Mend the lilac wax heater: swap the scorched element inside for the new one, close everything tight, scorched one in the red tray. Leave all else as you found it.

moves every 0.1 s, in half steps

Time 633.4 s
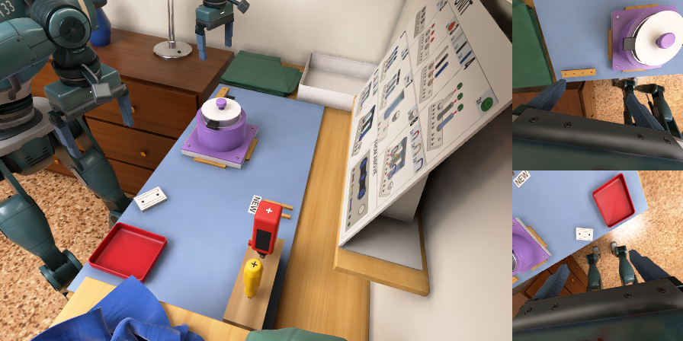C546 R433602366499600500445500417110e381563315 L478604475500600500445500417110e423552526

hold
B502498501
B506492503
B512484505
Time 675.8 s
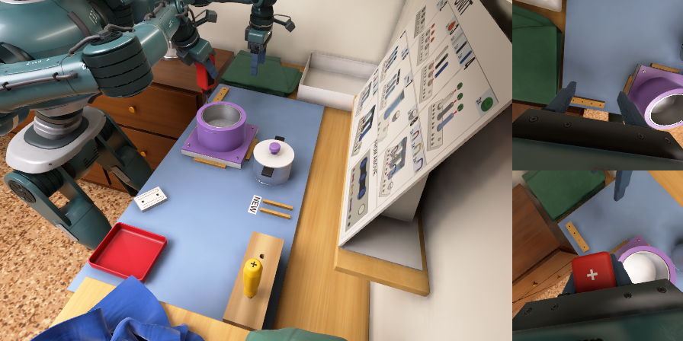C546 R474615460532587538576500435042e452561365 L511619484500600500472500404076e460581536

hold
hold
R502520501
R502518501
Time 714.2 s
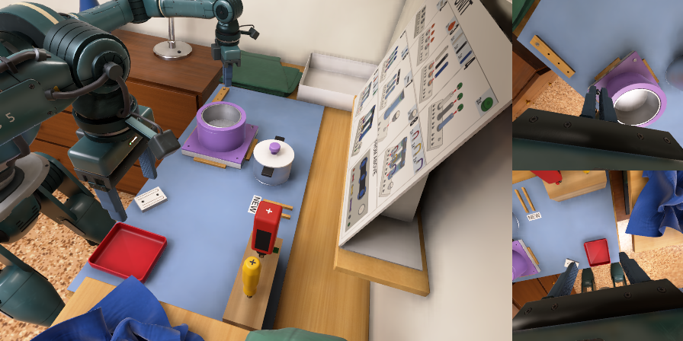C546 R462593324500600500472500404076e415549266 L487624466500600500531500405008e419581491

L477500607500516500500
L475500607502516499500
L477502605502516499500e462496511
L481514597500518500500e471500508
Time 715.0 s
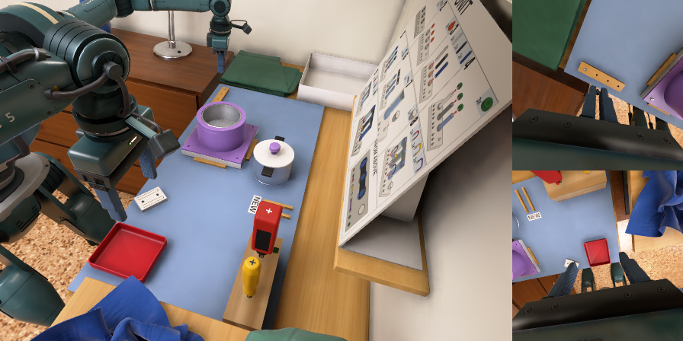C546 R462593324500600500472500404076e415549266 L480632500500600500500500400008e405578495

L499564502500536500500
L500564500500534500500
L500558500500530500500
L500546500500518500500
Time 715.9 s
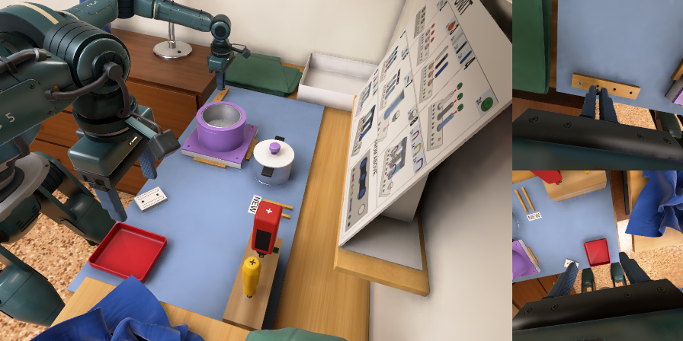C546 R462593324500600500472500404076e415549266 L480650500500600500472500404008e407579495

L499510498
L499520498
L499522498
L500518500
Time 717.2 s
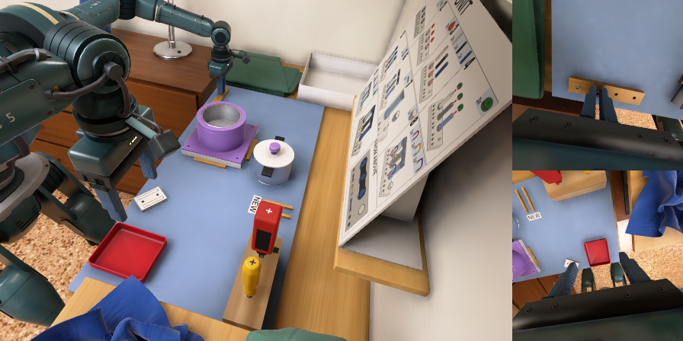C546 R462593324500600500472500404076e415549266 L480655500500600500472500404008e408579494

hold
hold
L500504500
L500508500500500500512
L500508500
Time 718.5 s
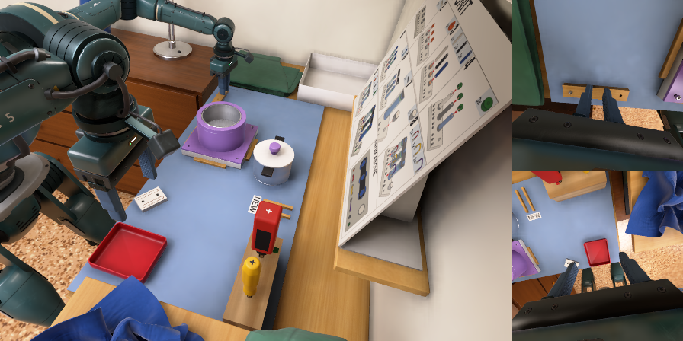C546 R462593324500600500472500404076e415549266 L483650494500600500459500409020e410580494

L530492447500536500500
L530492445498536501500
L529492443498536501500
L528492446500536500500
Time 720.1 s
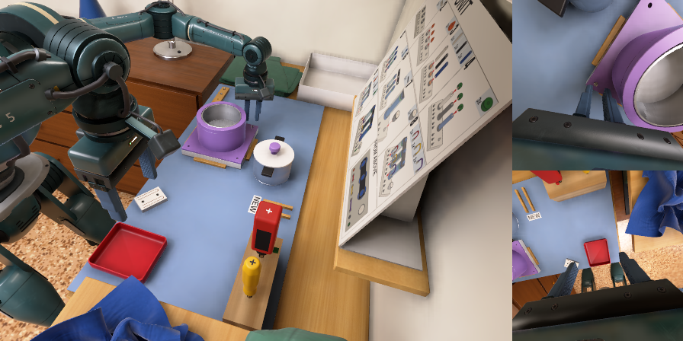C546 R462593324500600500472500404076e415549266 L508643446500600500400500495020e440586479

L505516490
L500514500
hold
L500500500
hold
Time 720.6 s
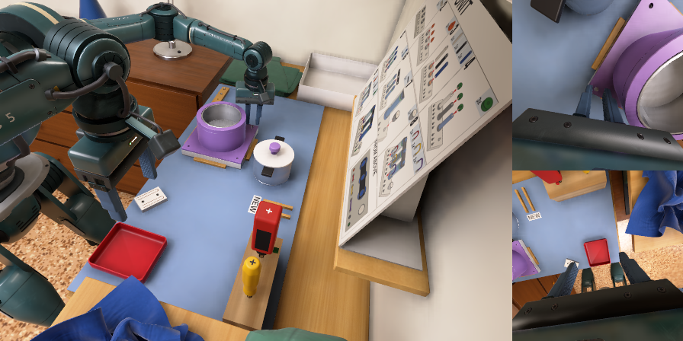C546 R462593324500600500472500404076e415549266 L509646446500600500400500497020e441587478

hold
hold
L501512504
L502526508
L502528506
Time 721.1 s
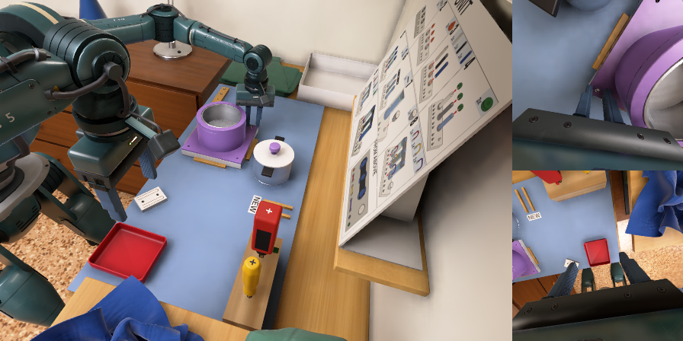C546 R462593324500600500472500404076e415549266 L509649447500600500400500497020e441587478

L501522502
L500512500
hold
hold
L500500500500500500480
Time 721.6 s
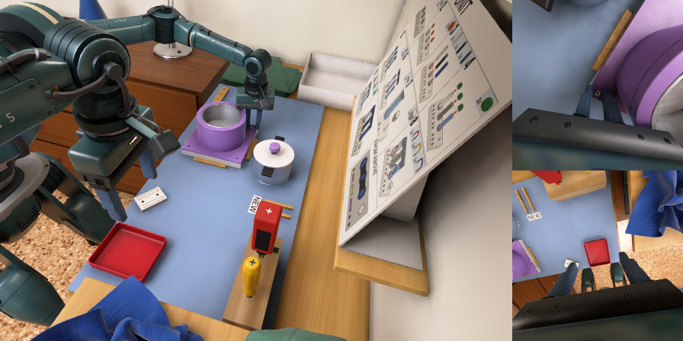C546 R462593324500600500472500404076e415549266 L509651447500600500400500496020e441588477

hold
hold
hold
L500498500
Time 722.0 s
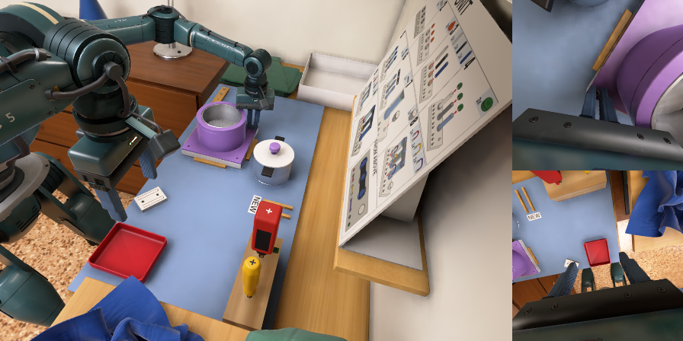C546 R462593324500600500472500404076e415549266 L509651447500600500400500497008e441588477

L500488500
L500480500
L500486500
hold
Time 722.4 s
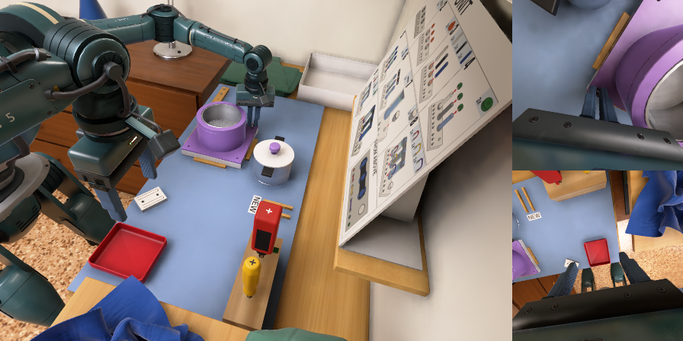C546 R462593324500600500472500404076e415549266 L509648447500600500400500497008e441588478

hold
L496486507500492500500
L492476515500484500500
L488480522500474500500
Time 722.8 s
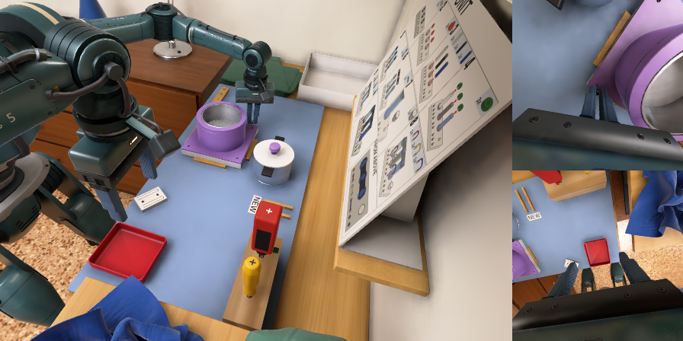C546 R462593324500600500472500404076e415549266 L508646449500600500400500491008e440587479

L483492528500468500500
L482496532500466500500
L482496532500466500500
L480496531500464500500
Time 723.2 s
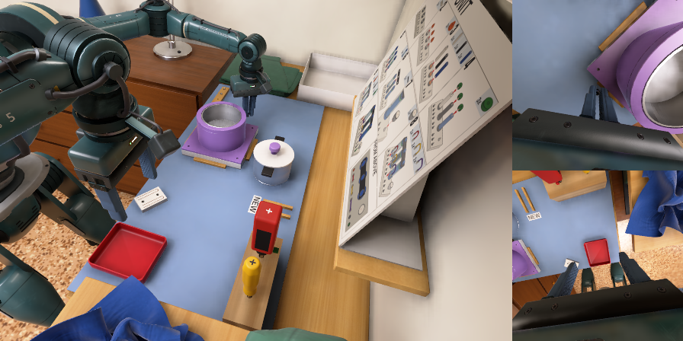C546 R462593324500600500472500404076e415549266 L505644454500600500405500469008e435586483

L480496531500464500500
L480498531500466500500
L479500533500466500500
L473500541500464500500
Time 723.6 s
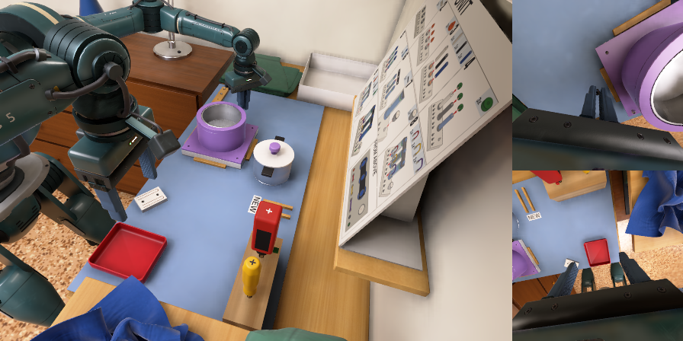C546 R462593324500600500472500404076e415549266 L500644462500600500418500442008e429585486

L468500547500464500500
L461502551500466500500
L458506554501466502500
L456506555501464502500
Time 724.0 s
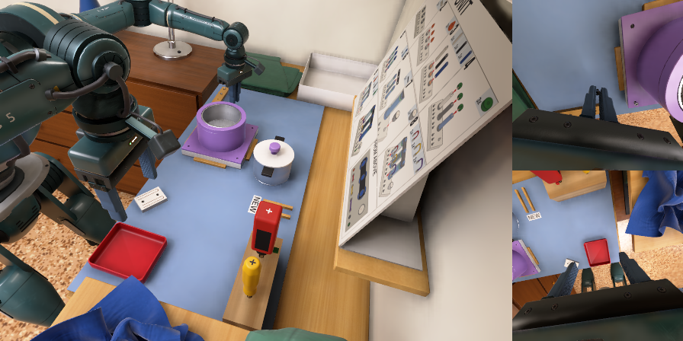C546 R462593324500600500472500404076e415549266 L492644473500600500437500423008e420582491

L458506554500464500500
L456506555500466500500
L456508555502466499500
L459508552502468499500e458492512
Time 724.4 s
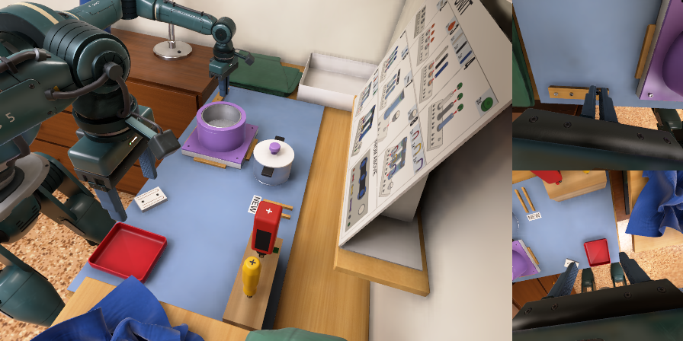C546 R462593324500600500472500404076e415549266 L482646485500600500459500409008e409579494

L465512544500472500500e465498508
L479516527500482500500
L493520510
hold
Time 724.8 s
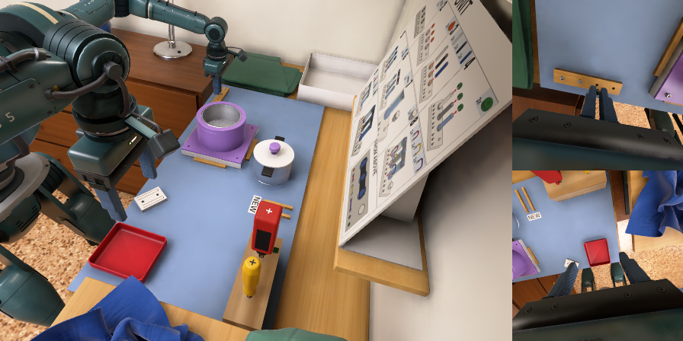C546 R462593324500600500472500404076e415549266 L477649491500600500473500404008e404578495

L500504500
hold
hold
L500512500
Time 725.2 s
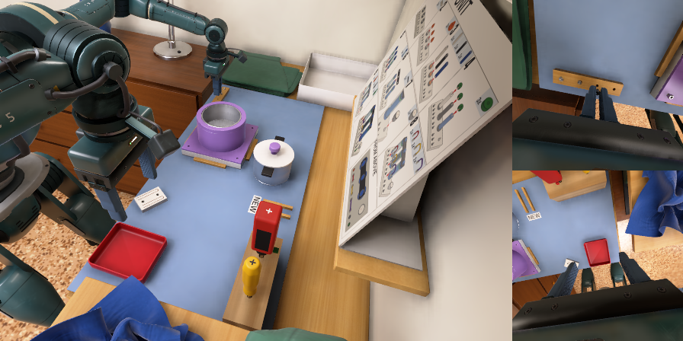C546 R462593324500600500472500404076e415549266 L477650491500600500472500404008e404578495

L500522500
L500522500
L502518499
L502510499
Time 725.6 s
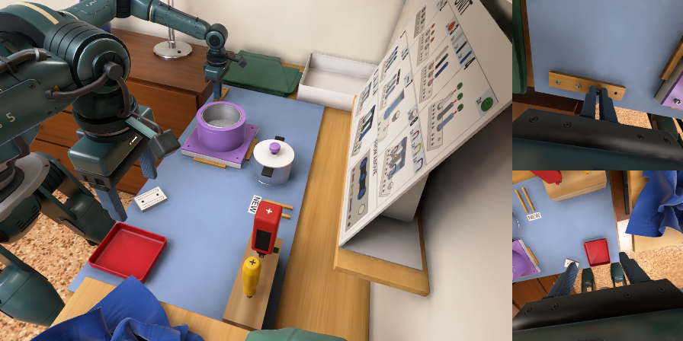C546 R462593324500600500472500404076e415549266 L477654491500600500472500404008e406579495

L500504500
hold
hold
L500504500
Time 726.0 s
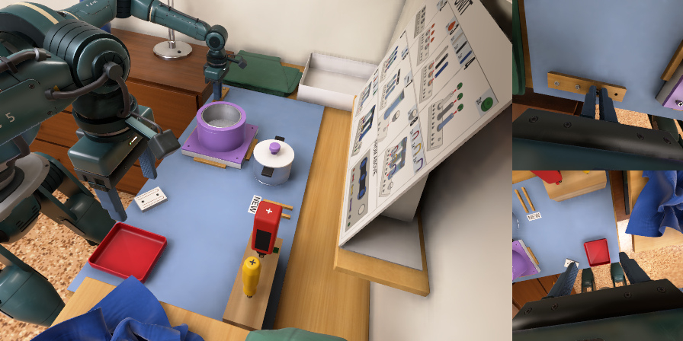C546 R462593324500600500472500404076e415549266 L477655491500600500472500404008e406579495

L500506500500500500512
L500506500
L500502500
hold
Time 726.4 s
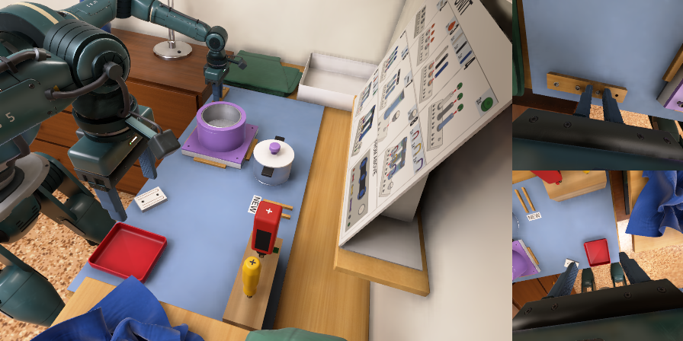C546 R462593324500600500472500404076e415549266 L477656491500600500472500404020e406579495

L499496498
L500478492
L499458482
L494458450
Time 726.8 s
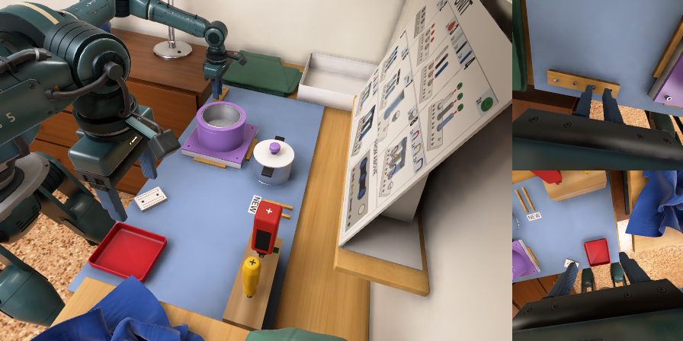C546 R462593324500600500472500404076e415549266 L477650488500600500472500404020e405578495

L489470420
L489476405
L488478401
L488482403
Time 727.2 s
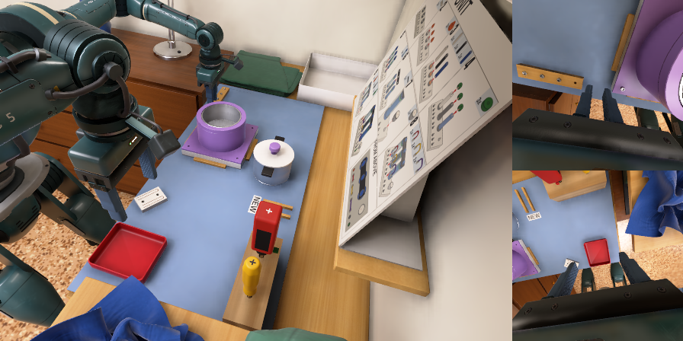C546 R462593324500600500472500404076e415549266 L474644467500600501472501404020e405578495

L490486415
L493500448
L498514480
L499514496
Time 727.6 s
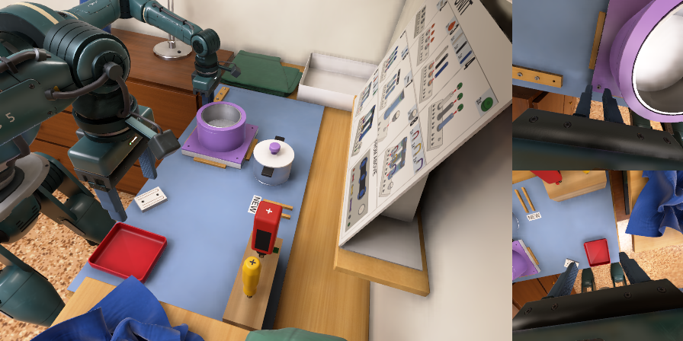C546 R462593324500600500472500404076e415549266 L473645458500600501472500404020e409579494

hold
hold
hold
L499514498
L497528497
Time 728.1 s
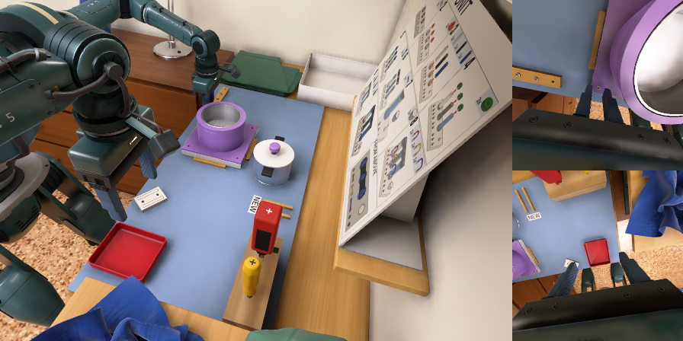C546 R462593324500600500472500404076e415549266 L473646458500600500472500404020e409579494

L497528497
L498520499
L498512501
hold
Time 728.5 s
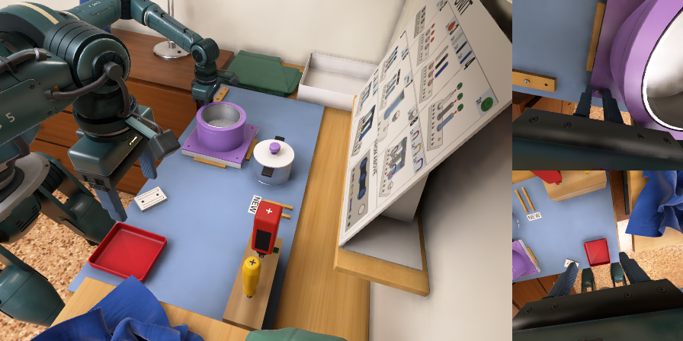C546 R462593324500600500472500404076e415549266 L472651457500600500472500404020e409579494

hold
L500500500500500500480
hold
hold
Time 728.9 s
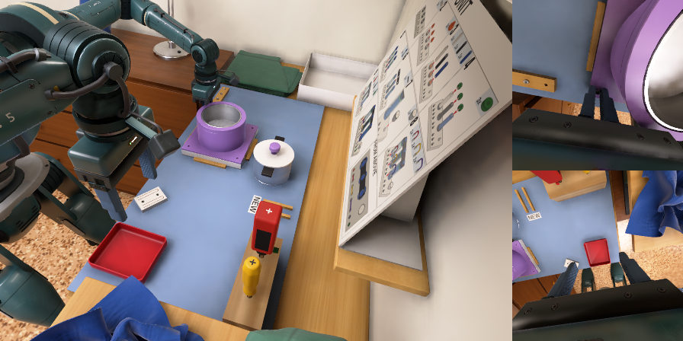C546 R462593324500600500472500404076e415549266 L472651458500600500472500404010e409579494

hold
L502498499
L502488499
L500480500
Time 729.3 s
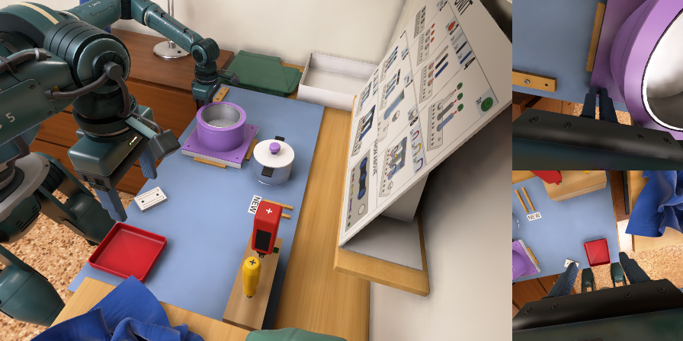C546 R462593324500600500472500404076e415549266 L472651458500600500472500404008e409579494

L498486501
hold
hold
L504490522
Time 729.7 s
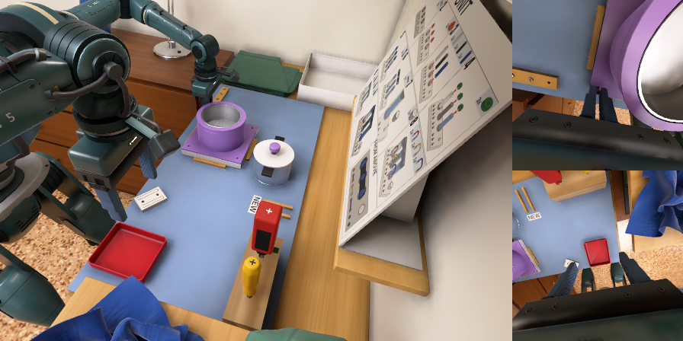C546 R462593324500600500472500404076e415549266 L472648458500600500472500404008e409579494

L505480546
L506486571e473500508
L507498588
L507508590
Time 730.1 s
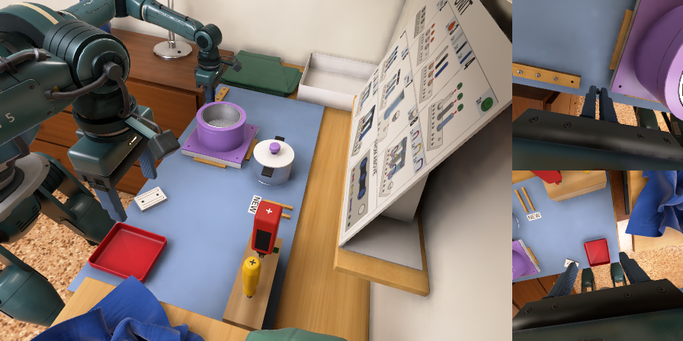C546 R462593324500600500472500404076e415549266 L474646472500600500472500404008e404578495

L506512577
L503516545
L501518518
L501514504
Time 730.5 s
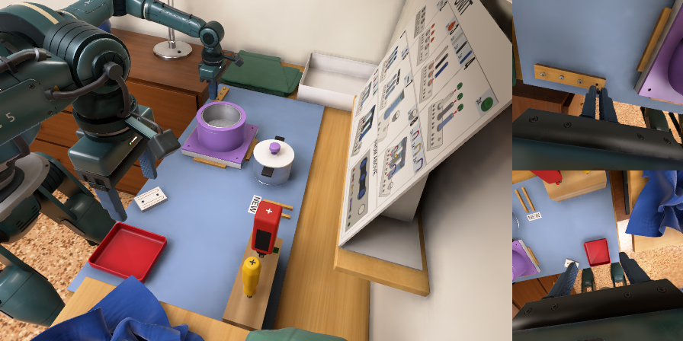C546 R462593324500600500472500404076e415549266 L474649483500600500472500404008e403578495

hold
hold
hold
L499510498
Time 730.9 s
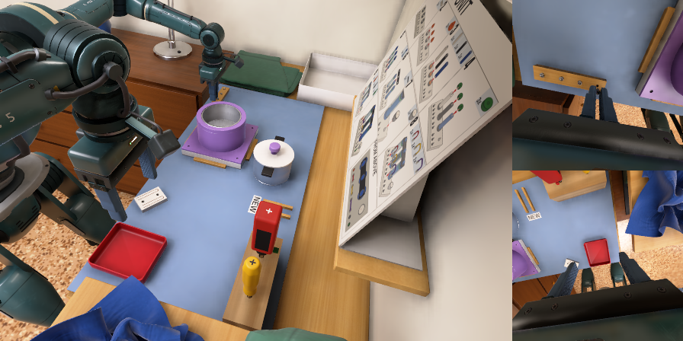C546 R462593324500600500472500404076e415549266 L475650483500600500472500404008e403578495

L500520500
L500524500
L500520500
L500510500
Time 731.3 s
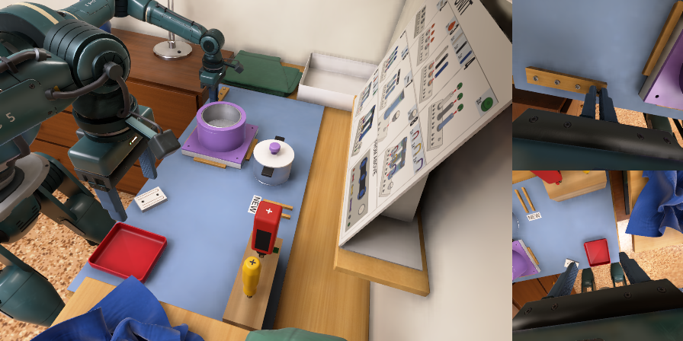C546 R462593324500600500472500404076e415549266 L475655482500600500472500404008e404578495

hold
hold
L500506500
L500510500500500500512
hold
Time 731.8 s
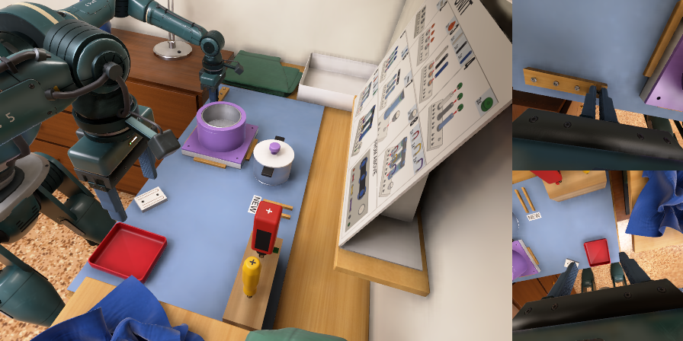C546 R462593324500600500472500404076e415549266 L475656483500600500472500404009e405578495

hold
hold
L499496498
L499458498
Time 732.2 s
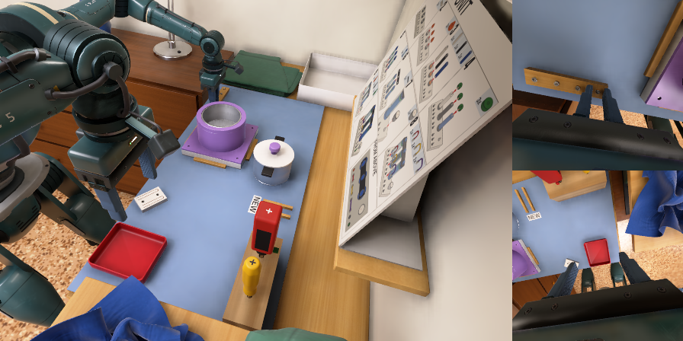C546 R462593324500600500472500404076e415549266 L475655483500600500472500404020e405578495

L501416498
L501398489
L500402477500500500530
L499424448498502501500
